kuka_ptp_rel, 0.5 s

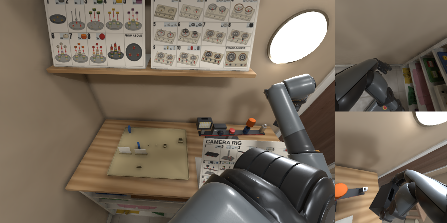R joints -33 41 60 103 18 -93 32, 91 -784 1226, -26 -2 -96, 7 -100 0, 74, tips 17 2 124, 28 93 125, 6 93 125, -14 42 56. L joints -28 6 9 74 61 -34 19, 245 303 725, 26 -76 -60, -49 -64 59, 96, tips 17 13 122, 29 -106 123, 6 -107 125, -18 -107 121. Torso joints 894. Base. Head -40 42. Camera 113 -54 1656, 57 -48 -67, -64 -77 0

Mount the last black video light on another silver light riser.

R: PTP_REL {A1 8.84, A2 6.37, A3 -7.05, A4 -14.50, A5 -8.50, A6 -6.67, A7 16.51}
R: GRIP(59.6)
L: PTP_REL {A1 -0.07, A2 0.00, A3 0.02, A4 -0.01, A5 0.21, A6 0.04, A7 -0.23}
